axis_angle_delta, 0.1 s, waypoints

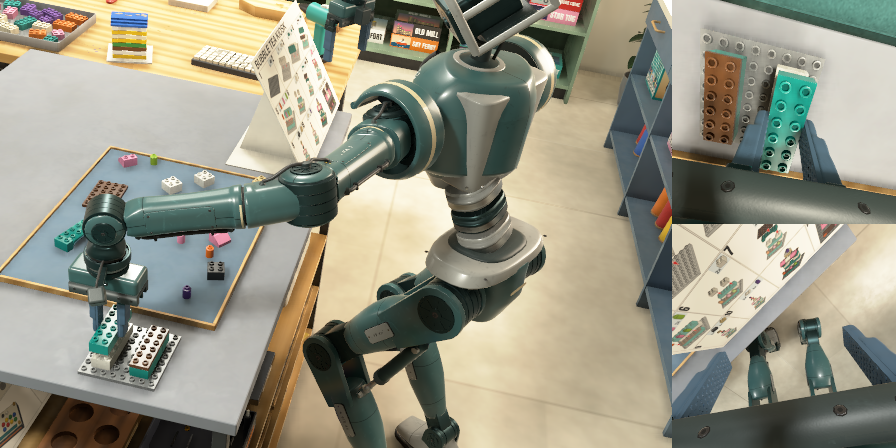R 411 -67 249, 0 0 -100, 0 -100 0, 110. L 153 764 59, 0 0 -100, 85 52 0, 30. Base. Camera -687 1328 979, 49 -66 -57, -74 -66 13

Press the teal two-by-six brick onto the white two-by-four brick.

right position: 0.0 0.0 0.0
left position: 0.0 -0.1 0.0; rotation: 0.69 0.30 -0.66 0.2; gripper: 2.0
base: 0.0 0.0 0.0
